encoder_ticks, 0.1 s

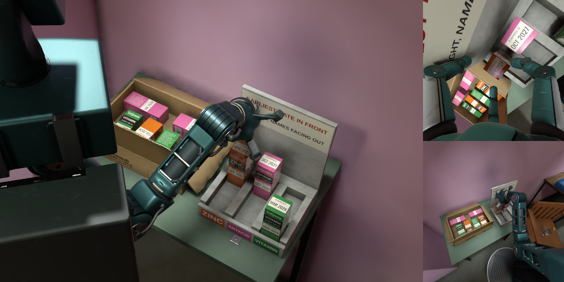R joints 66 12 117 21 -72 161, 321 -400 971, 24 -23 -94, -70 63 -34, 79, tips 0 -54 153, 39 22 153, -39 22 153. Torso joints 722. Camera -525 -99 2002, 63 -17 -76, -22 -97 3
2794,2182,3375,2282,1228,3875,79,0,-54,153,39,22,153,-39,22,153,722

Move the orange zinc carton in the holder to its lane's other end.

2792,2171,3358,2279,1258,3877,68,0,-45,153,35,20,153,-35,20,153,722
